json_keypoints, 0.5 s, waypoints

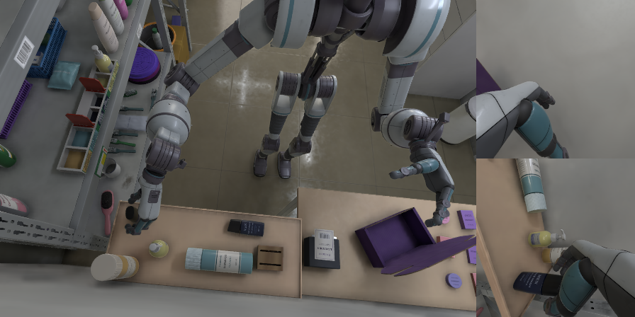R 611 -649 116, 16 -68 -71, 97 23 0, 64, tips 22 16 153, 30 100 155, 6 101 155. L 570 136 379, 61 -78 15, -79 -61 4, 119, tips 21 13 152, 30 -130 154, 6 -130 154. Base. Camera 760 -348 1045, -37 4 -93, -5 100 6
{"right": {"points": [591.6, -566.9, 200.8, 570.1, -658.8, 115.5, 652.3, -639.3, 115.6], "thumb": [21.6, 15.7, 153.4], "index": [30.1, 100.3, 154.6], "middle": [5.9, 100.8, 154.6]}, "left": {"points": [496.8, 229.6, 361.7, 515.4, 93.7, 381.9, 625.0, 179.1, 376.5], "thumb": [21.4, 13.5, 151.9], "index": [29.9, -129.6, 153.6], "middle": [5.8, -130.1, 154.5]}, "base": [0.0, 0.0, 0.000]}

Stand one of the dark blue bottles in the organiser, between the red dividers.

{"right": {"points": [591.8, -568.3, 199.0, 575.7, -659.0, 113.7, 647.3, -642.0, 113.9], "thumb": [21.6, 21.2, 153.4], "index": [30.1, 95.8, 154.6], "middle": [5.9, 96.3, 154.6]}, "left": {"points": [497.0, 229.8, 361.4, 515.6, 93.9, 381.7, 625.2, 179.2, 376.3]}, "base": [0.1, -0.2, 0.000]}
